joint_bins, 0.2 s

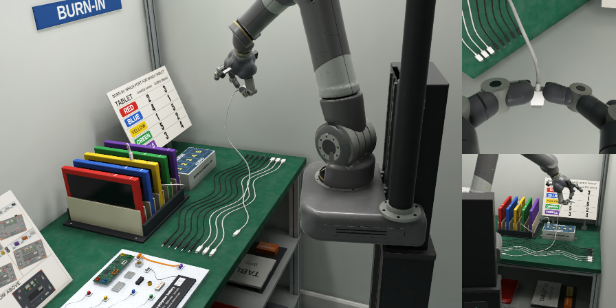R joints 39 12 -12 109 -25 34 -5, 418 -508 349, 19 -51 -83, 69 -53 49, 8, tips 0 -17 159, 30 95 176, 0 14 161, -30 95 176. Torso joints 785. Base. Camera 108 1139 854, 19 -89 -41, -98 -19 -6

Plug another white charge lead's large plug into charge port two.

143 135 147 135 177 98 121 0 128 128 128 128 128 128 128 128 128 128 128 128 128 128 128 128
